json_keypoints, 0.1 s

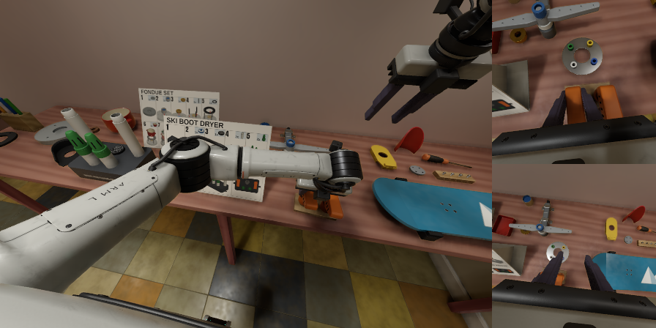R 610 -261 327, 41 -1 -91, -4 -100 0, 54. L 518 -130 72, 42 -1 -91, -2 -100 0, 35. Base. Head 11 45. Camera 150 16 545, 69 14 -71, 19 -98 0
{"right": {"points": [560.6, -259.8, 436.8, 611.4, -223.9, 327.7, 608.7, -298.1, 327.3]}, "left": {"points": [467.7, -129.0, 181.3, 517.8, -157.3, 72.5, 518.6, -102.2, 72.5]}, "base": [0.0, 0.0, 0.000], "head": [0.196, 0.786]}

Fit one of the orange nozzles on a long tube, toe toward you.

{"right": {"points": [557.2, -257.9, 430.3, 608.0, -222.0, 321.1, 605.3, -296.3, 320.8]}, "left": {"points": [467.8, -120.9, 208.2, 517.9, -141.6, 99.3, 518.5, -101.8, 99.3]}, "head": [0.193, 0.786]}
